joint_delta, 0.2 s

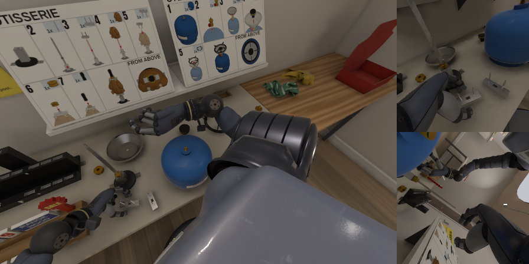R joints -20 28 25 139 103 -54 -138, 416 -214 314, 96 27 0, -27 96 0, 34, tips 14 22 125, 24 71 125, 6 72 125, -10 40 66, -21 39 60. L joints 43 37 -77 105 62 -41 20, 393 -8 28, -32 -27 -91, -66 75 0, 46, tips 15 -16 125, 23 -77 126, 6 -77 125, -10 -40 66, -21 -39 59. Torso joints 710. Base. Head -55 53. Camera 93 -61 653, 35 -49 -80, -82 -57 0

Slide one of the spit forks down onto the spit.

R500500500500500500500501t500500500i500500500m500500500r500500500l500500500 L487493496491483510502496t500499500i500501500m500501500r500500500l500500500 B500500500
